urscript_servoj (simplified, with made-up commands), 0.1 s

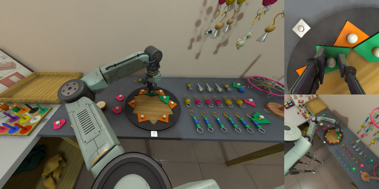R joints -32 98 76 106 -99 -96 -17, 676 -194 35, 5 -8 -99, -86 -51 0, 25. Torso joints 608. Base. Head -13 45. Camera 235 -19 462, 69 -16 -70, -23 -97 0
servoj([-0.5623, 1.7024, 1.3279, 1.8574, -1.7361, -1.6679, -0.2931])
rq_move(203)
set_torso([0.608])
set_base([0.000, 0.000, 0.0000])
set_head([-0.2338, 0.7798])

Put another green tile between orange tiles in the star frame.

servoj([-0.5634, 1.7083, 1.3167, 1.8526, -1.7449, -1.6763, -0.2901])
rq_move(187)
